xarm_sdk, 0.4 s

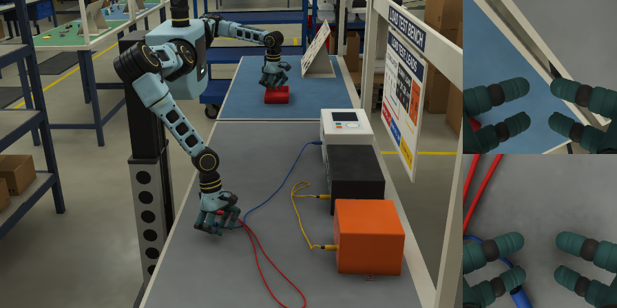R 241 -549 5, 18 -13 -98, -61 -80 0, 24, tips 19 -20 109, 19 20 109, -19 21 110, -19 -21 109. L 355 403 141, 0 0 -100, -63 -77 0, 16, tips 19 16 109, 19 -16 109, -19 -16 109, -19 16 109. Base. Camera 431 -1755 776, -12 91 -40, 99 11 -4
right.set_servo_cartesian([241.2, -549.1, 4.7, -180.0, -12.8, -37.3])
right.set_gripper_position(184)
right.move_thumb(18.6, -20.1, 108.9)
right.move_index(18.6, 20.3, 109.0)
right.move_middle(-18.6, 20.8, 109.5)
right.move_ring(-18.6, -20.9, 109.5)
left.set_servo_cartesian([355.2, 402.7, 140.5, 179.9, 0.2, -39.3])
left.set_gripper_position(119)
left.move_thumb(18.6, 15.7, 108.9)
left.move_index(18.6, -16.1, 109.3)
left.move_middle(-18.6, -16.3, 109.0)
left.move_ring(-18.6, 15.9, 109.1)
base.move(0.0, 0.0, 0.0)

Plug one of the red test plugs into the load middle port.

right.set_servo_cartesian([241.5, -549.2, 32.0, -179.9, -12.9, -37.3])
right.set_gripper_position(185)
right.move_thumb(18.6, -20.1, 108.8)
right.move_index(18.6, 20.4, 108.9)
right.move_middle(-18.6, 20.0, 108.7)
right.move_ring(-18.6, -20.2, 108.7)
left.set_servo_cartesian([355.0, 403.0, 140.6, 179.9, 0.1, -39.3])
left.move_thumb(18.6, 15.0, 108.4)
left.move_index(18.6, -15.5, 108.9)
left.move_middle(-18.6, -16.7, 109.4)
left.move_ring(-18.6, 15.8, 109.1)
